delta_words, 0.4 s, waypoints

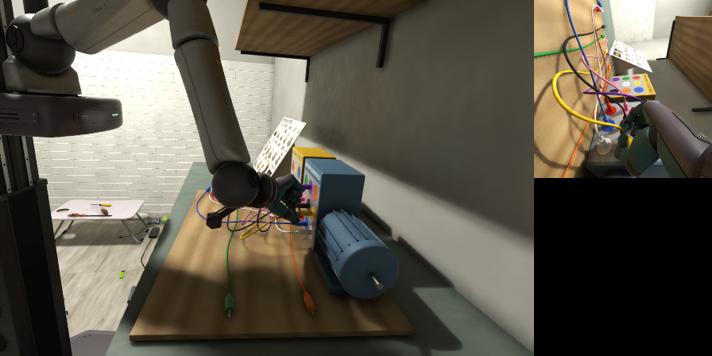R 87 247 600, 72 65 24, -7 -28 96, 0, tips 18 37 106, 20 52 108, 7 44 71, -10 40 63, -21 39 57. Base. Camera 1154, 2 26 97, 100 -6 0

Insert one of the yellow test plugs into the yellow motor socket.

R right 14 up 5 away 2 tipaway 0 open 1t500506497i501493496m500500495r500500495l501501497 B500500500
